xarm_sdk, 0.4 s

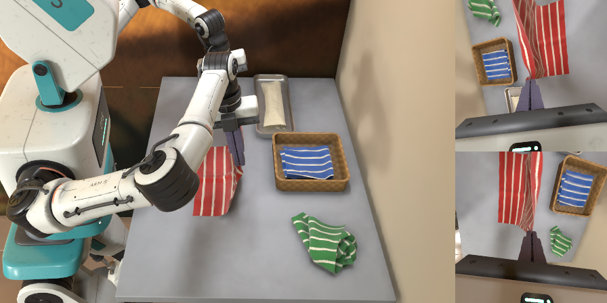R 466 -64 186, 17 -6 -98, 98 -10 17, 2. L 486 175 155, 25 -17 -95, -96 10 -27, 2. Base. Camera 357 -829 938, 8 72 -68, 99 -10 0
right.set_servo_cartesian([466.1, -64.1, 185.6, 169.9, 2.4, 83.5])
right.set_gripper_position(13)
left.set_servo_cartesian([486.3, 174.6, 154.5, -164.1, -8.0, -98.3])
left.set_gripper_position(14)
base.move(0.0, 0.0, 0.0)

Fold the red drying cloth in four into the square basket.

right.set_servo_cartesian([482.8, -65.8, 156.5, 169.8, 2.3, 83.5])
right.set_gripper_position(3)
left.set_servo_cartesian([503.0, 172.6, 124.5, -164.0, -8.0, -98.3])
left.set_gripper_position(19)
base.move(-0.1, 0.0, 0.0)
